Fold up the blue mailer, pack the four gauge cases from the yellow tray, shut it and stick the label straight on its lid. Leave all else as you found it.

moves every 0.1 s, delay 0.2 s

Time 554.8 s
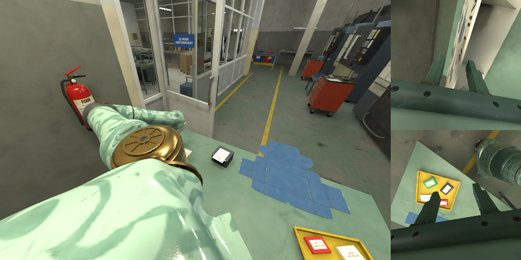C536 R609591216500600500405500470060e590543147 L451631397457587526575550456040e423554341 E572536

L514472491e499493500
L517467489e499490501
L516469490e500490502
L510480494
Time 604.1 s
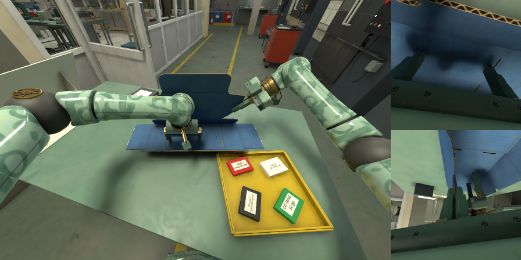C546 R534580359425566505515525404003e597566291 L484612341499596526400499500110e417545306 E500546

R498499525490517503500
R498499522488515504500
R498499519487513506500
R498499517487512507500
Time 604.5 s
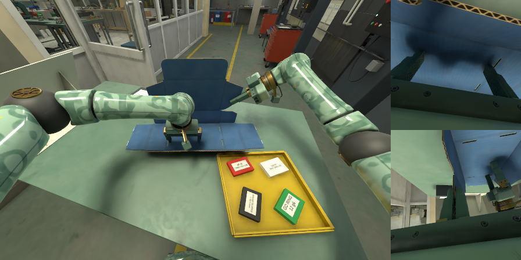C546 R534579368424564513491510401003e593563294 L484612340499597526400499499110e417545305 E500546

R498499515487512507500
R499499514487512506500
R499499512490510505500
R500500509494507503500
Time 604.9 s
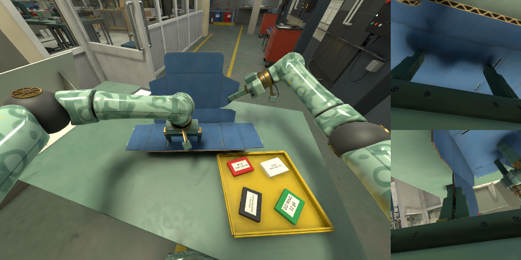C546 R533579374421560512475487404003e587560298 L484612340499597526400499499110e417545305 E500546

R501499505498504502500
R501499503
hold
hold
